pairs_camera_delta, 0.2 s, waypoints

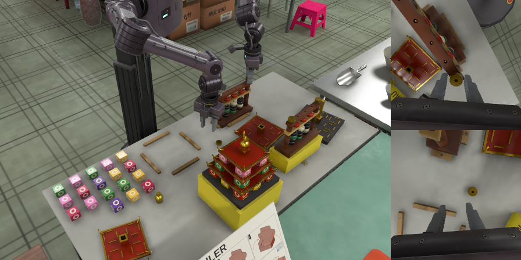R 52 -15 1357, 0 74 68, 86 35 -38, 38. L 229 -223 1463, 0 74 68, -1 -68 74, 32. Base. Camera 1812, 0 -74 -67

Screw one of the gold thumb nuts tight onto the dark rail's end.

R: position x=+0 y=+0 z=+0 | L: position x=+0 y=+1 z=+0 rotation rx=+0.1 ry=-12.2 rz=-11.1
